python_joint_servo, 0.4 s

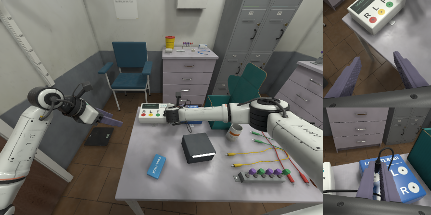R joints 73 31 -100 84 -164 86 110, 655 -307 84, 67 -56 -49, -64 -77 0, 12. L joints 45 20 -26 94 -126 91 -18, 580 91 153, 34 -48 -81, -82 -57 0, 70. Torso joints 374. Base. Camera 152 -22 553, 74 -20 -65, -26 -96 0
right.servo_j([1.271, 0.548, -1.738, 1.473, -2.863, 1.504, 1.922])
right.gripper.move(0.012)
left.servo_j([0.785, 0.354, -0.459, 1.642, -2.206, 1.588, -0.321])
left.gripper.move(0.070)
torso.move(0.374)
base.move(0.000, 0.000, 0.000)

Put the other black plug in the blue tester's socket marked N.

right.servo_j([1.306, 0.531, -1.824, 1.456, -2.818, 1.472, 1.985])
right.gripper.move(0.000)
